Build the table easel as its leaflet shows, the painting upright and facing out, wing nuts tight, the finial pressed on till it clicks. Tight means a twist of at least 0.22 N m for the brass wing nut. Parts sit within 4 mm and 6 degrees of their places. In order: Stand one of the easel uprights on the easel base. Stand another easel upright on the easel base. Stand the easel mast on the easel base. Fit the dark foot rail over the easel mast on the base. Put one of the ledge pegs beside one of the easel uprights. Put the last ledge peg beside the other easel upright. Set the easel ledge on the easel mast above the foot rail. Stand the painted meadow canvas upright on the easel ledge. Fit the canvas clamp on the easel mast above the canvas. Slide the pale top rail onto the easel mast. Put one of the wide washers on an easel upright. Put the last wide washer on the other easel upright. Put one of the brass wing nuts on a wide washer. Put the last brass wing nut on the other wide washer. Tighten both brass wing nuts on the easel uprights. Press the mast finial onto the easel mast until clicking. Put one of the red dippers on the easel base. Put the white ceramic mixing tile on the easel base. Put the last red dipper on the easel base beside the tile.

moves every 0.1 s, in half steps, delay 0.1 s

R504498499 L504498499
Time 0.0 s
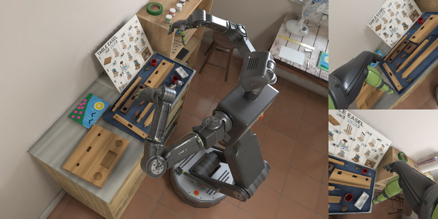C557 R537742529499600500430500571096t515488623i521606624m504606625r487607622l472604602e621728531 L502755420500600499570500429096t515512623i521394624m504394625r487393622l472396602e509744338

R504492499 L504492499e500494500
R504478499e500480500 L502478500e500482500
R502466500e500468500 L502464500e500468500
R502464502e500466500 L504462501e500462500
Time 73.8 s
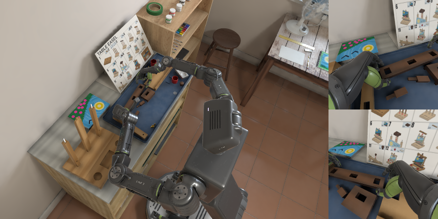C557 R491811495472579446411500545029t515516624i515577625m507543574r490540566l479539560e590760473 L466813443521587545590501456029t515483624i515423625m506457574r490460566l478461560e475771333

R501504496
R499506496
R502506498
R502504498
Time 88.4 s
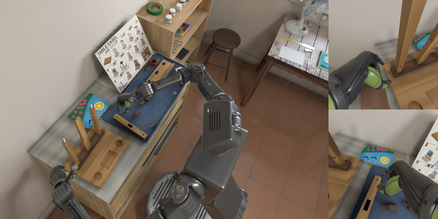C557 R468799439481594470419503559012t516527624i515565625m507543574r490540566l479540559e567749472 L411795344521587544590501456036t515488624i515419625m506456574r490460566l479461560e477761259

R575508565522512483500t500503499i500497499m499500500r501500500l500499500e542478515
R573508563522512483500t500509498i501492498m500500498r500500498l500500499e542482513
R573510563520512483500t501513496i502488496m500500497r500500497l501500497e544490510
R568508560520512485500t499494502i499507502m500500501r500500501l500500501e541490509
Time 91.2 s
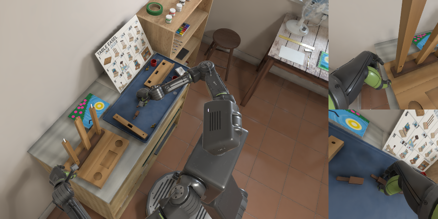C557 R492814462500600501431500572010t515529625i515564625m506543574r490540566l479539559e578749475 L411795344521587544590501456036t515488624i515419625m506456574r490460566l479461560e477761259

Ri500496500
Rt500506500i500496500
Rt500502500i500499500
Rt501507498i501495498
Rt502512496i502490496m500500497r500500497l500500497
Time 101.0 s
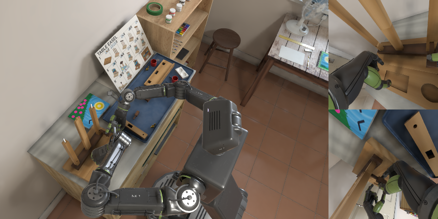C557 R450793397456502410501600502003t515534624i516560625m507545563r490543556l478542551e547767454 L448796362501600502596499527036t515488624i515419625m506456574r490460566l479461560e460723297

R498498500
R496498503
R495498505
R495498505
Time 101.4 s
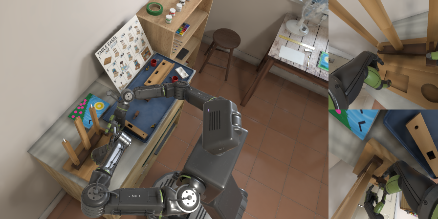C557 R449793398457502410501600502003t515534624i516560625m507545563r490543556l478542551e546767453 L448796362500600502596499527036t515488624i515419625m506456574r490460566l479461560e460723297

hold
R500496500
hold
hold
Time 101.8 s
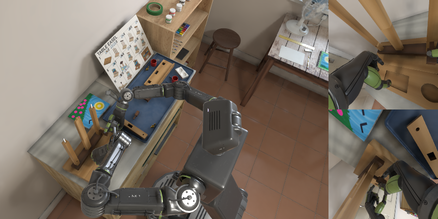C557 R448793398457502410501600502003t515534624i516560625m507545563r490543556l478542551e545767453 L448796362501600502596499527036t515488624i515419625m506456574r490460566l479461560e460723297

R494498503
R487498508
R485498508
R485498508
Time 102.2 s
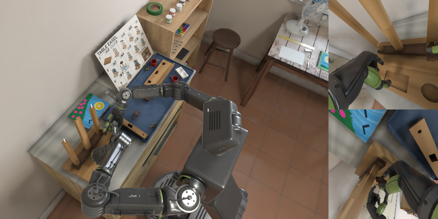C557 R445793399457502410501600502003t515534624i516560625m507545563r490543556l478542551e543766451 L448796362500600502596499527036t515488624i515419625m506456574r490460566l479461560e460723297

R489498508
R493498505
R496498503
hold
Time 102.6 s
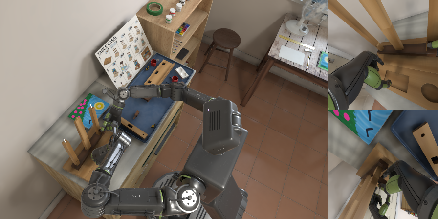C557 R443793400457502410501600502003t514534624i516559625m507545563r490543556l478542551e541766450 L448796362500600502596499527036t515488624i515419625m506456574r490460566l479461560e460723297

hold
Rt502510497i502490496
Rt501503499i501496499
Rt500499500i500501500
Rt500497500i499503500
Rt500496500i499505500
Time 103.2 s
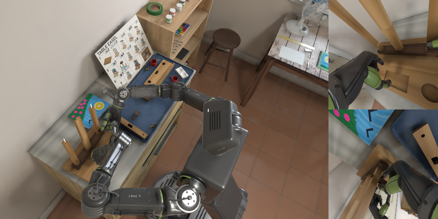C557 R443793400457502410501600502007t513531624i516561625m507545563r490543556l478542551e541766450 L448796362501600502596499527036t515488624i515419625m506456574r490460566l479461560e460723297

Rt501493500i499508500m500499505r500499502l500499501
Rt502495500i500506500m500499504r500498506l501498505
Rt501497500m500499508r500499504l500499504
R504498501l500499502
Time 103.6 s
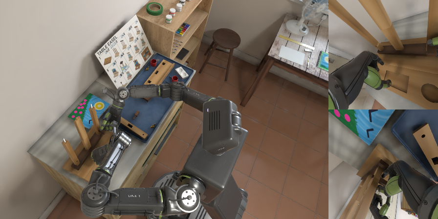C557 R443793400457502410501600502015t515525624i515568625m507543568r490541561l479540555e541766450 L448796362501600502596499527036t515488624i515419625m506456574r490460566l479461560e460723297

R509498509m500500503r500500502l500500502
R515496520m500500502
R518496532m500500502r500500502
R521498540r500500502l500500502
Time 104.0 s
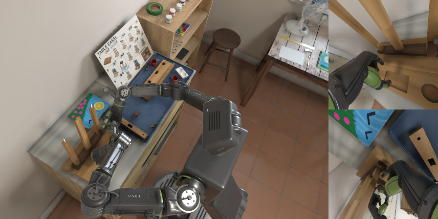C557 R445793404457502410501600502016t515525624i515569625m507543572r490541563l478540557e543766452 L448796362501600502596499527036t515488624i515419625m506456574r490460566l479461560e460723297

R521498536m499501502r500500502
R515496524r500500502
R508496511l501500501
Rr500499501
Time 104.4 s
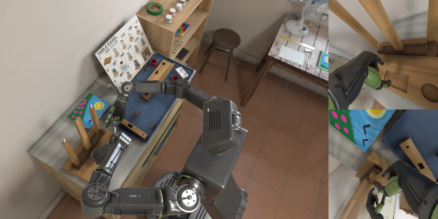C557 R448793410457502410501600502016t515525624i515569625m506544574r490541565l478540559e546766454 L448796362500600502596499527036t515488624i515419625m506456574r490460566l479461560e460723297

hold
Rr500499501l500499501
R504498499
hold
R506500503504498503500t500503500i499497500
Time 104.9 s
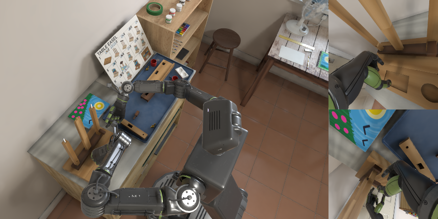C557 R448793410457502410501600502016t515525624i515569625m506544574r490540566l479539560e546766455 L448796362501600502596499527036t515488624i515419625m506456574r490460566l479461560e460723297

R513500510511494509500
R520502517518490512500t500501500i500501500
R525502525522486515500t501510498i501492498m500500499r500500499l500501499
R528502527525484519500t500501500i500498500m501500500r499500500
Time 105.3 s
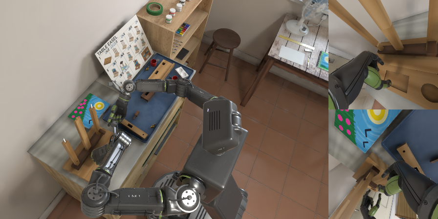C557 R452794414463510408492599514011t515529624i515566625m506544574r490540566l478539560e550765457 L448796362501600502596499527036t515488624i515419625m506456574r490460566l479461560e460723297

R530502526525484521500t501508498i501492499m500500499r500500499e527488523
R532504526527484521500t500496501i500502501m500500501r500500501l501500500
R530502526527484521500
R530502526527484521500
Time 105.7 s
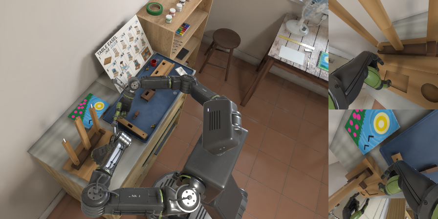C557 R459795420472523407474591531009t515530624i516564625m506544574r490540566l479539559e556763463 L448796362501600502596499527036t515488624i515419625m506456574r490460566l479461560e460723297

R532504526527484521500i499501500
R532504526527484521500
R529502524527484519500r500500499
R531502524527484519500
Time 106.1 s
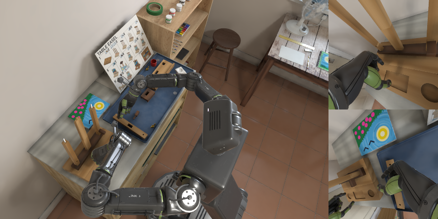C557 R465797427478539410456578544011t515528625i515565625m506544575r490540566l479539559e564762467 L448796362501600502596499527036t515488624i515419625m506456574r490460566l479461560e460723297

R531504524527484521500
R531504524527484521500
R532502526527484521500
R531502524527484521500
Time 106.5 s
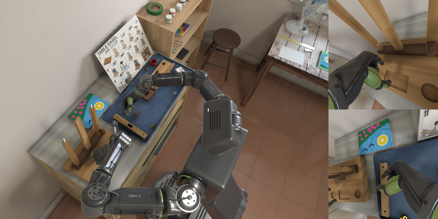C557 R472799433482553418439559552011t515528625i515565625m506544575r490540566l479539559e573761470 L448796362501600502596499527036t515488624i515419625m506456574r490460566l479461560e460723297

R531504524527484519500
R531504524527484519500 L502498498
R531502524525484521500
R531504522525484521500
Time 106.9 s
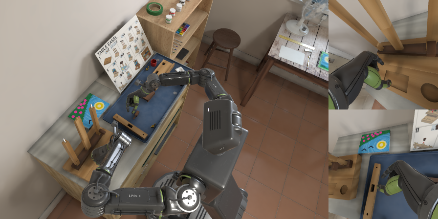C557 R479801439482566427424538553011t515528625i515565625m506544575r490540566l479539559e583760472 L448796362501600502596499527036t515488624i515419625m506456574r490460566l479461560e460723297

R531504522527484521500e541490507
R531504522527486521500e541486507
R531502522527486519500
R529502518522486517500
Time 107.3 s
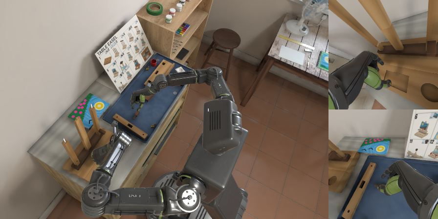C557 R485802445479577440414515549011t515528625i515565625m506544575r490540566l479539559e592757474 L448796362500600502596499527036t515488624i515419625m506456574r490460566l479461560e460723297

R524502515518488516500
R518502512516490512500
R513502508511494507500
R508500503504498503500
